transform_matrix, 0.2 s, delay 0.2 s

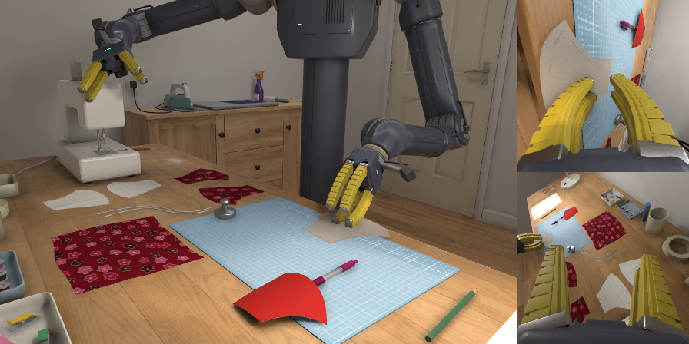R 557 -400 269, 67 51 -54, 40 -86 -32, 110. L 581 159 28, 79 -26 -56, 53 -17 83, 26. Camera 1312 265 311, -90 -35 -26, -36 93 0
right matrix: 0.622 0.399 0.673 0.557 0.002 -0.861 0.508 -0.400 0.783 -0.315 -0.537 0.269; gripper: 0.110
left matrix: 0.309 0.530 0.790 0.581 0.951 -0.168 -0.259 0.159 -0.004 0.831 -0.556 0.028; gripper: 0.026

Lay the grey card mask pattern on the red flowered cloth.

right matrix: 0.623 0.398 0.673 0.557 0.002 -0.861 0.508 -0.400 0.782 -0.315 -0.537 0.269
left matrix: 0.309 0.546 0.779 0.552 0.951 -0.176 -0.254 0.178 -0.002 0.819 -0.573 0.018; gripper: 0.028
